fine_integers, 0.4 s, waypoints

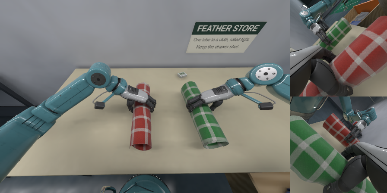R 425 -238 903, 0 15 -99, 1 99 15, 70, tips 15 0 124, 21 85 125, 4 85 126. L 425 15 903, 0 -14 -99, 0 99 -14, 69, tips 15 -5 124, 21 -89 125, 4 -90 125. Base. Head 0 49. Camera 185 0 1268, 66 0 -75, 0 -100 0
42462,-23799,90301,106,31305,2318,6979,1505,23,12425,2076,8487,12519,410,8517,12550,42508,1468,90259,-67,31340,-2159,6910,1530,-526,12427,2142,-8914,12528,389,-8956,12544,0,0,0,22,8512

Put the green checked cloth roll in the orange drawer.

42365,-23848,90374,37,31324,2307,5483,1526,1732,12492,2042,7486,12454,431,7910,12469,42365,1222,90318,104,31346,-2185,5414,1606,-2100,12397,2127,-8018,12542,403,-8354,12453,-22,-4,0,27,8511
